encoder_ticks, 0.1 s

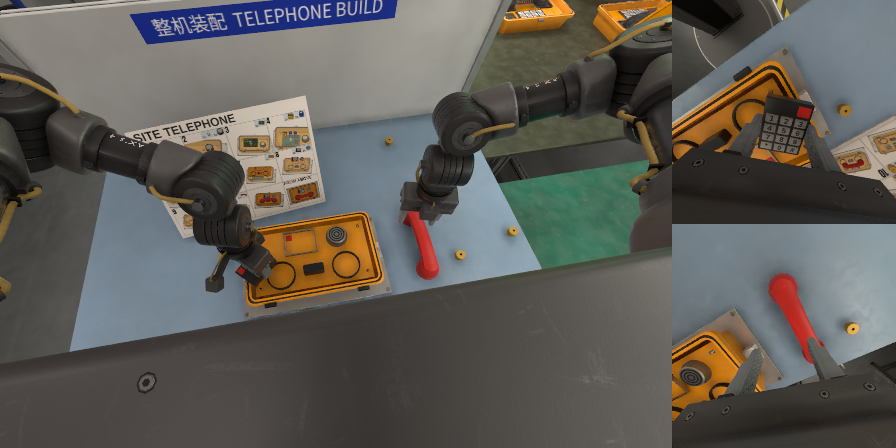R joints 83 38 -116 118 -65 -19 2, 401 -260 932, 0 0 -100, -26 -96 -1, 62. L joints 83 15 -121 121 -65 -23 -29, 352 135 924, 0 0 -100, 68 73 0, 57. Torso joints 884. Base. Camera 112 -11 1559, 44 -8 -90, -17 -99 0
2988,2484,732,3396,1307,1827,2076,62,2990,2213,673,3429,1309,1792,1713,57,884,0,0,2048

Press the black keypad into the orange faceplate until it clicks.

2987,2484,732,3396,1308,1828,2075,62,2999,2138,689,3346,1315,1844,1475,46,884,0,0,2048
